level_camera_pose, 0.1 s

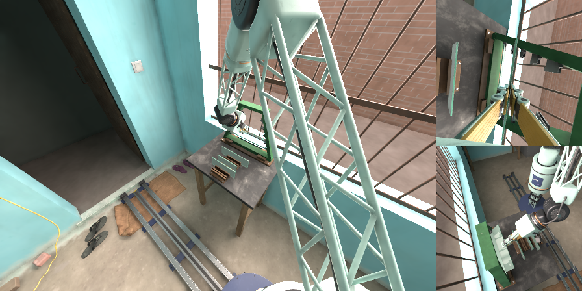R 182 608 821, 45 71 54, 45 -71 54, 4. Base. Camera 848, 0 68 74, 100 0 0
R546652455545571554545429554004 B500500500

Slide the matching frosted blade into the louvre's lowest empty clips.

R546653456545570555545429554000
